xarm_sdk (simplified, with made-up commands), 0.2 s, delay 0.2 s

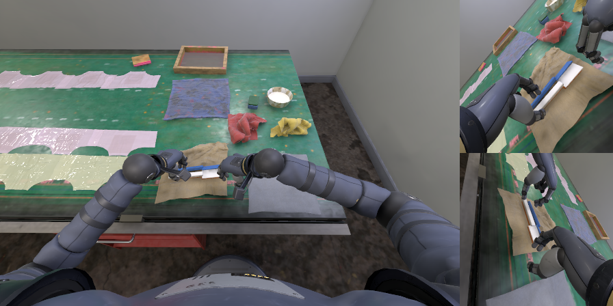R 415 -4 919, 0 0 -100, 60 80 0, 33, tips 15 23 124, 24 71 125, 6 71 125, -10 40 66, -22 39 60. L 446 178 924, 0 0 -100, -98 21 0, 33, tips 15 -23 124, 24 -71 125, 6 -71 125, -10 -40 66, -22 -39 60. Base. Head 0 55. Camera 122 0 1504, 57 0 -82, 0 -100 0
right.set_servo_cartesian([415.4, -3.8, 919.2, -179.8, 0.0, 143.0])
right.set_gripper_position(290)
right.move_thumb(14.8, 23.2, 124.1)
right.move_index(23.6, 70.8, 125.1)
right.move_middle(6.1, 71.0, 125.2)
right.move_ring(-10.3, 40.4, 66.0)
right.move_little(-21.6, 39.2, 59.5)
left.set_servo_cartesian([445.9, 178.0, 924.3, -180.0, 0.3, -102.0])
left.set_gripper_position(292)
left.move_thumb(14.9, -22.7, 124.4)
left.move_index(23.7, -70.9, 125.2)
left.move_middle(6.2, -70.5, 125.5)
left.move_ring(-10.0, -40.5, 66.0)
left.move_little(-21.5, -38.8, 59.7)
base.move(0.0, 0.0, 0.0)
head.move(0.0, 55.0)

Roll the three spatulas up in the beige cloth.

right.set_servo_cartesian([409.8, 9.5, 913.0, -179.7, 0.0, 146.2])
right.set_gripper_position(287)
right.move_thumb(14.9, 22.9, 124.2)
right.move_index(23.6, 70.9, 125.1)
right.move_middle(6.0, 70.4, 125.1)
right.move_ring(-10.3, 40.5, 65.4)
right.move_little(-21.4, 39.3, 59.5)
left.set_servo_cartesian([413.0, 208.7, 924.5, -180.2, 0.0, -117.5])
left.move_thumb(15.1, -23.1, 124.4)
left.move_index(23.6, -71.0, 125.2)
left.move_middle(6.2, -70.6, 125.5)
left.move_ring(-10.0, -40.8, 65.9)
left.move_little(-21.3, -38.8, 59.8)
